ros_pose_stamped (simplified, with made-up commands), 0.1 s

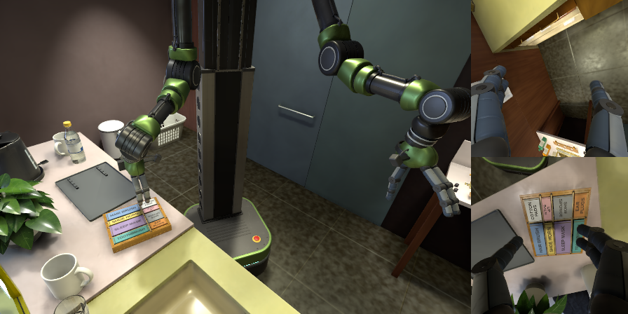R 281 -426 131, 1 0 -100, 98 21 1, 85, tips 0 -52 146, 12 50 147, -12 50 147. L 727 221 305, 48 0 -88, -88 0 -48, 126, tips 0 75 145, 12 -74 147, -12 -74 147. Base. Camera 1002 -383 711, -78 32 -54, 35 94 6
right_pose: {position: {x: 0.2812, y: -0.4259, z: 0.1308}, orientation: {x: 0.629, y: 0.777, z: 0.001, w: 0.005}}
right_gripper: {position: 0.0851}
right_thumb: {thumb_x: 0.0000, thumb_y: -0.0518, thumb_z: 0.1457}
right_index: {index_x: 0.0115, index_y: 0.0503, index_z: 0.1466}
right_middle: {middle_x: -0.0115, middle_y: 0.0504, middle_z: 0.1467}
left_pose: {position: {x: 0.7270, y: 0.2206, z: 0.3048}, orientation: {x: -0.685, y: 0.685, z: -0.174, w: 0.174}}
left_gripper: {position: 0.1261}
left_thumb: {thumb_x: 0.0000, thumb_y: 0.0752, thumb_z: 0.1454}
left_index: {index_x: 0.0115, index_y: -0.0741, index_z: 0.1465}
left_middle: {middle_x: -0.0115, middle_y: -0.0741, middle_z: 0.1465}
base: {forward: 0.0000, left: 0.0000, turn_left: 0.000}

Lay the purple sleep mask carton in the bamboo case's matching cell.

finished: true
